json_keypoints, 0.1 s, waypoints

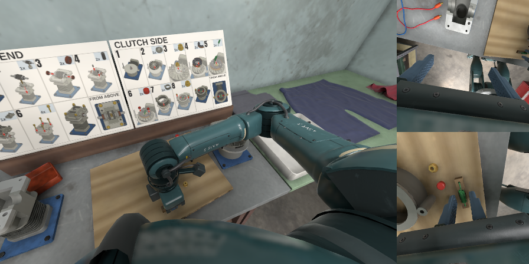R 302 -25 848, 0 0 -100, -99 -12 0, 26. L 299 330 1127, 0 0 -100, 0 -100 0, 110. Base. Camera 105 -30 1308, 66 -27 -70, -37 -93 0
{"right": {"points": [302.0, -25.0, 968.1, 324.7, -22.0, 848.1, 279.1, -27.6, 848.2]}, "left": {"points": [299.0, 330.2, 1247.4, 299.3, 265.2, 1127.4, 299.0, 395.2, 1127.4]}, "base": [0.0, 0.0, 0.000]}

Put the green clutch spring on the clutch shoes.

{"right": {"points": [302.4, -25.2, 960.8, 324.7, -22.3, 840.7, 279.2, -27.5, 840.8]}, "left": {"points": [299.1, 329.7, 1247.2, 299.3, 264.6, 1127.3, 299.1, 394.6, 1127.2]}, "base": [-0.4, 0.1, 0.000]}
